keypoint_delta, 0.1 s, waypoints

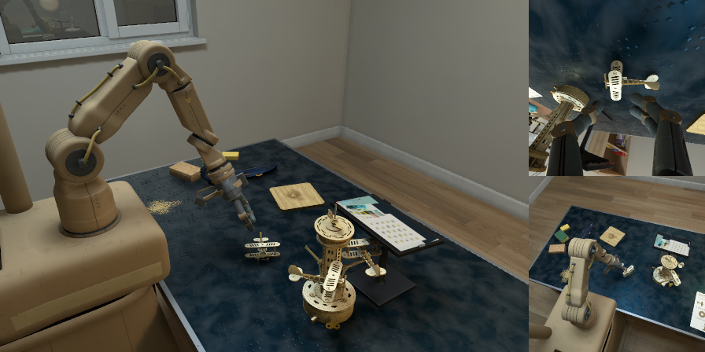R -43 550 825, 45 87 -20, -9 26 96, 33, tips 0 -24 122, 10 23 123, -10 23 123. Camera 1399, -1 46 89, 100 1 0

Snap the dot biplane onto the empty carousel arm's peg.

R502509497501498496501501504t500500500i500500500m500500500
